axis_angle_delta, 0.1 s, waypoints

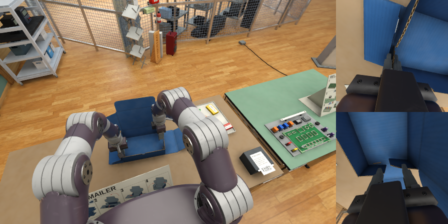R 515 -125 91, 1 0 -100, 100 -4 1, 54. L 482 118 43, -1 0 -100, -3 -100 0, 6. Base. Camera 16 -24 904, 61 -18 -77, -29 -96 0

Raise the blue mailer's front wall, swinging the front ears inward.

right position: -0.7 -0.7 -0.1; rotation: -0.12 0.54 0.83 0.9; gripper: 5.8
left position: -0.4 0.2 -0.9; rotation: -0.80 -0.15 -0.58 1.0; gripper: 0.0
base: 0.0 0.0 0.0
